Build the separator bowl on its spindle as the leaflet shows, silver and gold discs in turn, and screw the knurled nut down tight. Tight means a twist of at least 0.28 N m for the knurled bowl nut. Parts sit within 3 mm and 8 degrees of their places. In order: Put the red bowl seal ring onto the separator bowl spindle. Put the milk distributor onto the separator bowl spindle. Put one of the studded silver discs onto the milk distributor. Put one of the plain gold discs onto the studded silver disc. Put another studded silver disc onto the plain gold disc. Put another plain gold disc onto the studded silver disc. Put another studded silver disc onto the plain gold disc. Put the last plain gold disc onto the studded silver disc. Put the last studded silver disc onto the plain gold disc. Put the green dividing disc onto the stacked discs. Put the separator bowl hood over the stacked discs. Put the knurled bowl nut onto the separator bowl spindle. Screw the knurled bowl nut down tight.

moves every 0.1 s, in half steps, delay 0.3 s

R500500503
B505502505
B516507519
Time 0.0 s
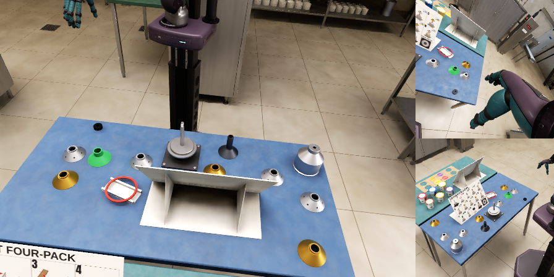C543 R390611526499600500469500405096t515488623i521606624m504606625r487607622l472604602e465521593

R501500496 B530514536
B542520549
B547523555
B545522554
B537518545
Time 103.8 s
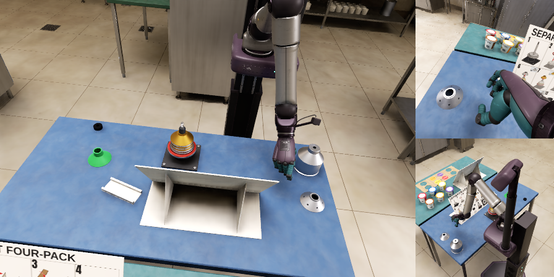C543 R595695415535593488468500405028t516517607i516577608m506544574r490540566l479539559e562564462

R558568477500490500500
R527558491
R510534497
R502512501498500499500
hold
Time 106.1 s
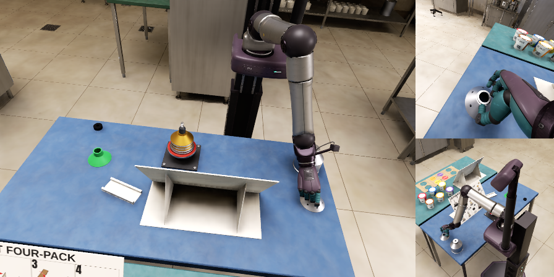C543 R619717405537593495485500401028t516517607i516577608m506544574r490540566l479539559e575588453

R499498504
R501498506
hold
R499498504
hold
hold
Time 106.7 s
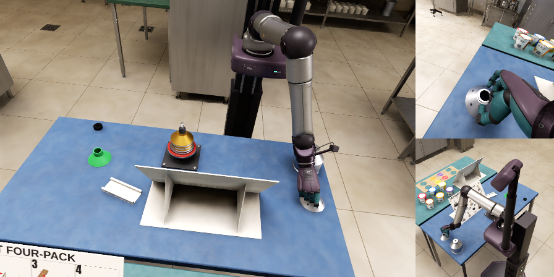C543 R619717406537593495485500401028t516517607i516577608m506544574r490540566l479539559e575588453

hold
R498498499t502512500i502488500
hold
R497498498i500495500
Rt500500499i500499499
R497500500t499497498i500496498m500500499r500500499l500500499
Rt499499498i501493497m500500497r500500497l501500497
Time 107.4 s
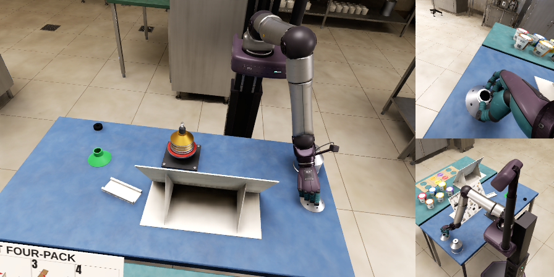C543 R619717406537593495485500401017t517524607i517569608m506544574r490540566l479539559e575588453

Rt499502499m500500497
R499494504t500504499i501496499m500500497r500500497l501501497
R498478506t500506498i501493498m500500497r500500497
R494454508t500505498m500500497r500500497l500500498
R479426511m500500497r500500497l500500498
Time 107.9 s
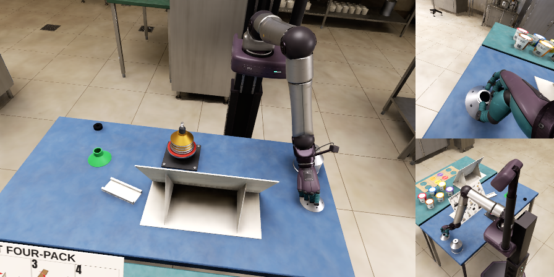C543 R619717405537593495485500401018t517523606i517567607m506544571r490540564l479539557e575588453

R457408520500502500500
R427412530500508500500m500500497r500501497l500501498e444414530
R403424541500516500500e433422532
R385442548500522500500m500500497l500501498
R380450551500528500500m500501498r499501499
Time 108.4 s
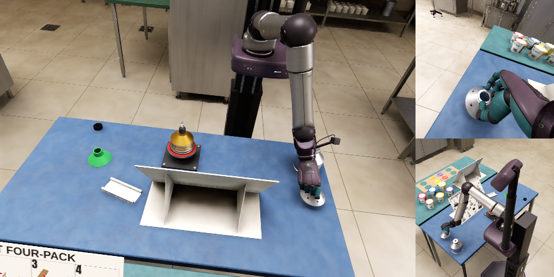C543 R614705408537593494484500401017t517524607i517568608m506544567r490540559l479540553e570574457

R377456552500532500500
R377458552500534500500
R374458552500536500500r500501499l500501500
R374458552500538500500
R376458553500540500500
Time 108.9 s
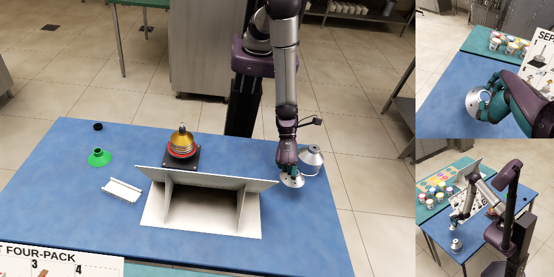C543 R592693416535593488469500405017t517524607i517568608m506545563r490541557l478541551e558563463

R379458553500542500500
R377458552500542500500
R377458552500544500500
R377460552500542500500
R379458553500542500500
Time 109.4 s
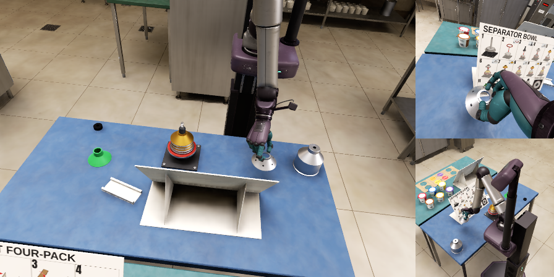C543 R565684427531593478443500418018t517524607i517568608m506545563r490542556l478542551e547552473

R377458552500542500500
R379458553500540500500
R379458553500538500500
R380458551500536500500
R378460550500534500500
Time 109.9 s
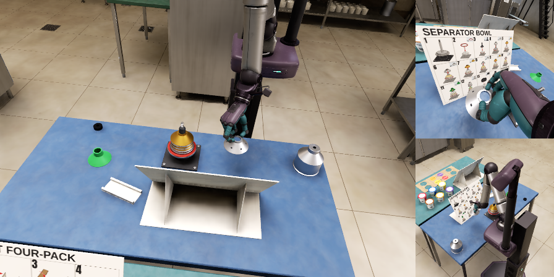C543 R538676437523593470420500440018t517524607i517568608m506545563r490542556l478542551e540543485

R377466552502530501500
R377476552502526501500
R379484553500522500500
R393494547500514500500
R412498539
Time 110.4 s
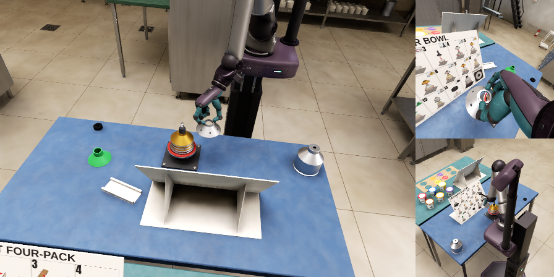C543 R511667448514593465407500463018t517524607i517568608m506545563r490542556l478542551e536535499

R446502524
hold
hold
hold
hold
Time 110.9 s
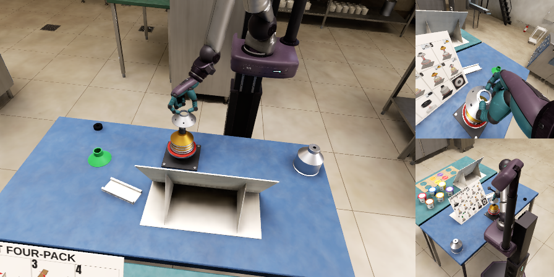C543 R489666457510593464404500473018t517524607i517568608m506545563r490542556l478542551e527535507

hold
R503500502
hold
hold
hold
R502522501
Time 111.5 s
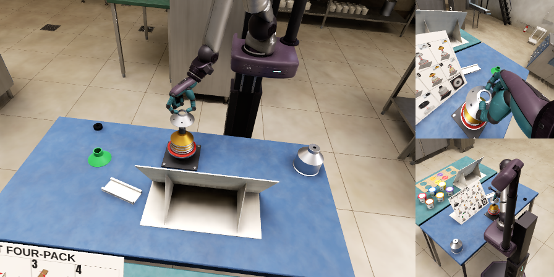C543 R489666457510593464404500473018t517524607i517568608m506545563r490542556l478542551e527536507

R502546501
R500570500
R500578500
R500576500
R500568503
R500556503
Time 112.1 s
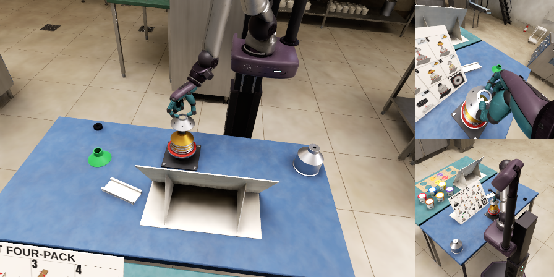C543 R489672457510593464404500473018t517524607i517568608m506545563r490542556l478542551e522540502

R502544504
R502526504
R500512503
hold
hold
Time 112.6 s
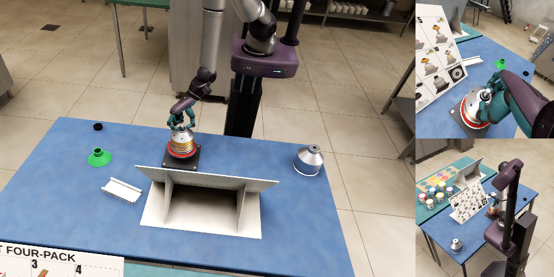C543 R489688457511593464404500473018t517524607i517568608m506545563r490542556l478542551e511554494

hold
Rt499503498i501494498
Rt499501499i500498499
Rt500499500i500501500
Rt500496500i500503500
Rt499494500i499506500
R502498501t499494500i499509500m500499505r500500503l501498502
Rt499497500i499506500m500498507r500499504l500499503
Rm500499507r500498507l501498505
